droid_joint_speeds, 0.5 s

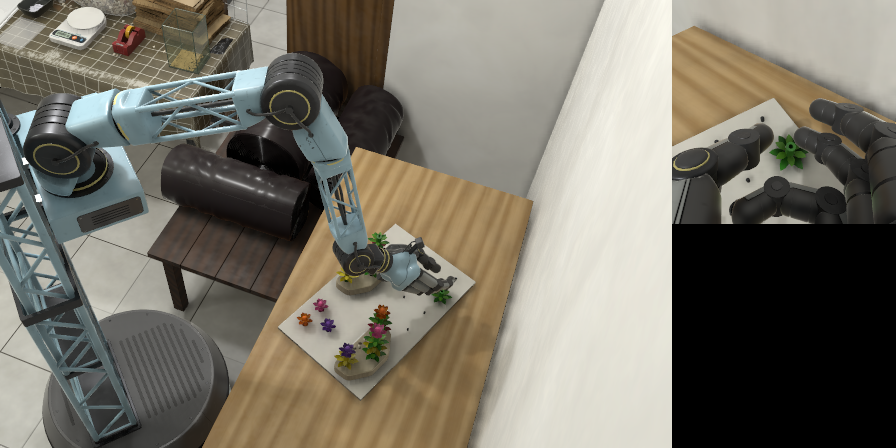R joints 28 68 -9 99 -24 -47 106, 797 -425 958, 80 -23 -55, -28 -96 -1, 19, tips 0 -23 176, 30 32 178, 0 20 178, -30 -25 119. Torso joints 757. Base. Camera 29 -1176 2470, 32 53 -79, 88 -47 4

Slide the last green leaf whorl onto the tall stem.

[0.08, 0.13, 0.00, -0.16, -0.25, -0.02, 0.07, 0.87, 0.000, 0.000, 0.000, 0.000, 0.000, 0.000, 0.000, 0.000, 0.000, 0.000, 0.000, 0.000, -0.001, 0.000, 0.000, 0.000]
